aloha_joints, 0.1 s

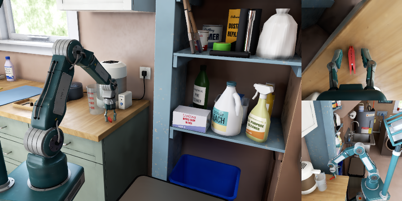R joints 15 23 109 -3 51 -44, 460 -123 918, -7 -3 -100, -52 85 1, 36. Base. Camera -725 -519 1459, 94 13 -33, 15 -99 2
[0.254, 0.396, 1.905, -0.059, 0.897, -0.763, 0.51, 0.000, 0.000, 0.000]

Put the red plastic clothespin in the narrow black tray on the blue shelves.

[0.255, 0.399, 1.909, -0.060, 0.888, -0.763, 0.51, 0.000, 0.000, 0.000]
